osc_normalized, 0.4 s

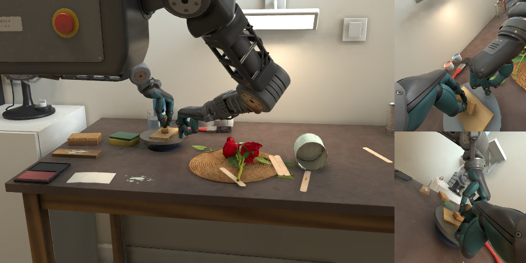R 609 -100 55, 20 40 -89, 39 80 45, 0, tips 21 43 81, 18 43 123, 6 43 75, -10 40 66. L 632 -40 91, 0 -1 -100, -90 44 -1, 0, tips 16 -36 124, 24 -50 125, 6 -51 125, -10 -43 56. Base. Camera -791 -404 502, 94 17 -29, 17 -99 -2

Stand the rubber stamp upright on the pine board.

[0.000, 0.000, 0.000, 0.000, 0.000, 0.000, 1.00, 0.000, 0.000, 0.000, -0.007, 0.016, 0.008, 0.000, 0.000, 0.000, 0.000, 0.000, 0.000, 0.002, 0.000, 0.022, 0.000, 0.000, 0.000, 1.00, -0.006, -0.007, -0.004, 0.000, 0.000, 0.000, 0.002, 0.005, -0.006, 0.000, 0.000, 0.000, 0.000, 0.000, 0.000]
